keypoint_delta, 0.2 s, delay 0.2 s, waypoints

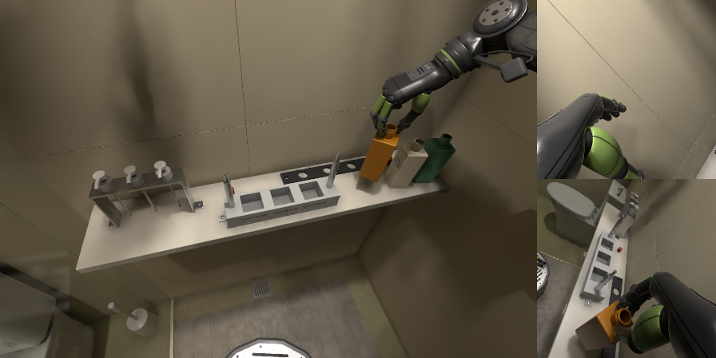R 267 323 429, 0 100 0, -100 0 5, 15, tips 15 31 124, 24 62 126, 6 59 125, -10 41 58, -21 40 52. L -109 -123 324, 5 97 24, -20 25 -95, 96, tips 15 12 123, 21 -106 124, 4 -106 125, -13 -107 122, -28 -104 102. Base. Head 2 49. Camera 530, 0 75 66, 100 0 0

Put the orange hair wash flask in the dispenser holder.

R488455497485499499515499501t502513496i498491498m500497498r500501498l500501499 L499500500500500500500500500t500500500i500500500m500500500r500500500 B500500500
